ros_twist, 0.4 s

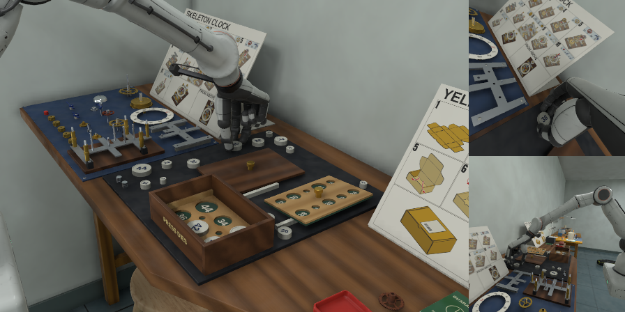R 735 225 30, 0 0 -100, 82 58 0, 31, tips 22 41 176, 34 93 178, 9 94 177, -14 58 86, -30 57 78. Base. Camera 178 -754 555, 44 78 -45, 87 -49 1

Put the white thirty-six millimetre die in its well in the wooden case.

twist: {linear: {x: 0.001, y: -0.003, z: 0.003}, angular: {x: 0.00, y: 0.00, z: 0.00}}
gripper: {position: 0.027}
thumb: {thumb_x: 0.000, thumb_y: 0.000, thumb_z: 0.000}
index: {index_x: 0.000, index_y: -0.004, index_z: 0.000}
middle: {middle_x: 0.000, middle_y: -0.004, middle_z: 0.001}
ring: {ring_x: -0.001, ring_y: 0.001, ring_z: -0.003}
little: {little_x: -0.003, little_y: 0.002, little_z: 0.000}
cmd_vel: {linear: {x: 0.000, y: 0.000}, angular: {z: 0.000}}
